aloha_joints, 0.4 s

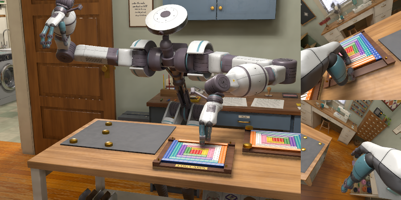R joints 130 70 -51 110 -96 103 -144, 631 -406 1258, 0 0 -100, 100 0 0, 119, tips 21 -14 152, 30 130 154, 6 130 155. L joints 119 76 -89 109 60 -60 59, 759 443 889, 5 -11 -99, -96 -27 -2, 7, tips 23 -38 134, 27 -74 136, 9 -56 79. Torso joints 331. Base. Camera 2043 883 1383, -86 -45 -23, -46 89 -1
[2.083, 1.322, -1.547, 1.899, 1.053, -1.041, 1.038, 0.05, 0.023, -0.038, 0.134, 0.027, -0.074, 0.136, 0.009, -0.056, 0.079, 2.277, 1.217, -0.888, 1.913, -1.675, 1.797, -2.517, 1.00, 0.021, -0.014, 0.152, 0.030, 0.130, 0.154, 0.006, 0.130, 0.155, 0.331, 0.000, 0.000, 0.000]

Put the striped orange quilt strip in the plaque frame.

[2.112, 1.321, -1.586, 1.898, 1.051, -1.029, 1.045, 0.08, 0.023, -0.035, 0.134, 0.027, -0.076, 0.136, 0.009, -0.056, 0.079, 2.276, 1.218, -0.888, 1.914, -1.675, 1.796, -2.516, 1.00, 0.021, -0.014, 0.152, 0.030, 0.130, 0.154, 0.006, 0.130, 0.155, 0.331, 0.000, 0.000, 0.000]
